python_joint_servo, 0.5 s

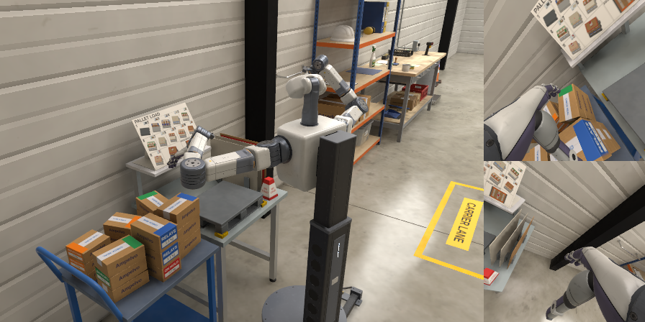R joints 92 72 -45 99 -99 103 -158, 489 -428 602, 0 0 -100, 100 0 0, 96, tips 15 -12 123, 21 106 124, 4 106 125, -13 107 122, -28 104 102. L joints 80 84 -74 127 59 -82 60, 464 396 377, -4 9 -99, -95 -32 1, 96, tips 15 28 114, 21 -121 114, 4 -122 116, -13 -122 112, -29 -118 91. Torso joints 743. Base. Camera -1047 1265 1202, 71 -57 -41, -63 -78 -1
right.servo_j([1.610, 1.249, -0.780, 1.728, -1.721, 1.802, -2.753])
right.gripper.move(0.096)
right.move_thumb(0.015, -0.012, 0.123)
right.move_index(0.021, 0.106, 0.124)
right.move_middle(0.004, 0.106, 0.125)
right.move_ring(-0.013, 0.107, 0.122)
right.move_little(-0.028, 0.104, 0.102)
left.servo_j([1.404, 1.473, -1.291, 2.224, 1.029, -1.440, 1.048])
left.gripper.move(0.096)
left.move_thumb(0.015, 0.028, 0.114)
left.move_index(0.021, -0.121, 0.114)
left.move_middle(0.004, -0.122, 0.116)
left.move_ring(-0.013, -0.122, 0.112)
left.move_little(-0.029, -0.118, 0.091)
torso.move(0.743)
base.move(0.000, 0.000, 0.000)

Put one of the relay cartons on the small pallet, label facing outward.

right.servo_j([1.609, 1.248, -0.781, 1.726, -1.723, 1.802, -2.754])
left.servo_j([1.327, 1.762, -1.496, 2.232, 0.911, -1.107, 0.981])
left.move_index(0.021, -0.121, 0.115)
left.move_little(-0.029, -0.119, 0.091)
